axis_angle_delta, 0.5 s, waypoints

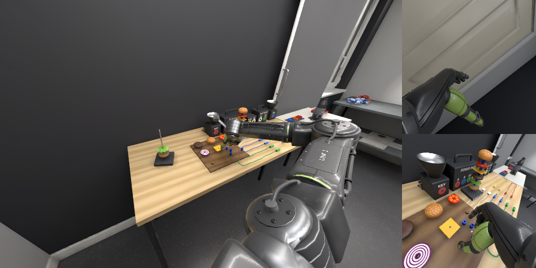R 365 -639 74, 36 -2 -93, -2 -100 1, 43, tips 15 7 124, 15 87 126, 6 43 74, -10 40 66, -21 39 60. L 453 288 475, 96 -25 12, -23 -96 -16, 96, tips 15 12 123, 21 -106 124, 4 -106 125, -13 -107 122, -28 -104 102. Base. Head -50 31. Camera 78 -71 520, 55 -66 -52, -77 -64 0

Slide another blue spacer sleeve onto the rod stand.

right position: -7.8 -9.4 -0.8; rotation: 0.02 -0.04 -1.00 11.4; gripper: 4.3; thumb: 0.0 0.0 0.0; index: 0.0 0.0 0.0; middle: 0.0 0.0 -0.1; ring: 0.0 0.0 -0.1; little: 0.0 0.0 0.0
left position: 0.0 0.0 0.0; rotation: -0.81 -0.43 0.41 0.1
base: 0.0 0.0 0.0
head: 0.1 0.0
